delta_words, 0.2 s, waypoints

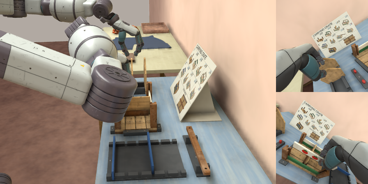R -92 444 1162, 4 100 -1, 100 -4 5, 2, tips 21 47 153, 29 69 154, 6 69 154. L -44 416 1524, 6 100 0, -100 6 -4, 22, tips 22 -37 153, 29 -79 155, 5 -79 154. Base. Camera 623, -1 38 92, 100 3 0

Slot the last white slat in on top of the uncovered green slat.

R left 6 down 10 away 11 tipaway 0 close 2t501515495i500490496m501496498 L right 0 tipaway 0t500500500i500500500m500501500 B500500500
